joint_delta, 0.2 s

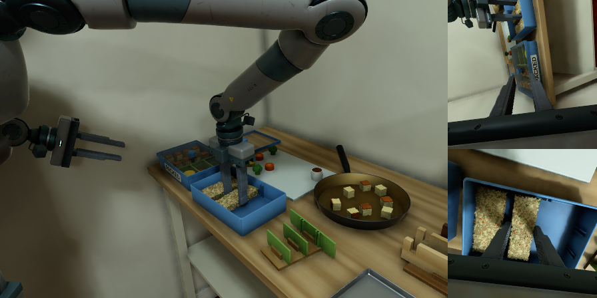R joints 50 83 -99 123 -127 54 98, 316 -470 29, 1 0 -100, -71 -71 0, 49. L joints -7 8 -42 131 21 -59 74, 375 -139 157, 42 -79 -45, -25 37 -89, 30. Torso joints 867. Base. Camera -441 -532 512, 91 10 -41, 7 -99 -9

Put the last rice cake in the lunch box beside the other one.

R498497500498497499502498 B500500500
